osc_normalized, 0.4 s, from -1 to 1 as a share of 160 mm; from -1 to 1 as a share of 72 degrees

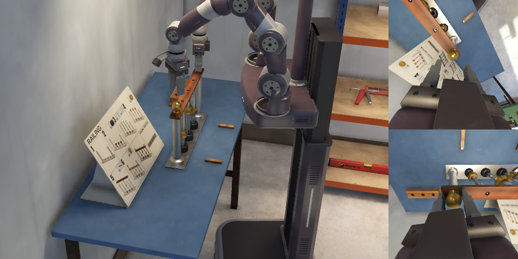R 315 -265 264, 0 0 -100, 7 100 0, 43. L 405 85 349, 0 0 -100, -46 89 0, 56. Base. Camera 374 2028 1415, -2 -84 -54, -100 1 1

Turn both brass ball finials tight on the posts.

[0.003, -0.004, 0.051, 0.000, 0.000, 0.000, -0.20, 0.000, 0.000, 0.000, 0.000, 0.000, 0.000, -0.20, 0.000, 0.000, 0.000]
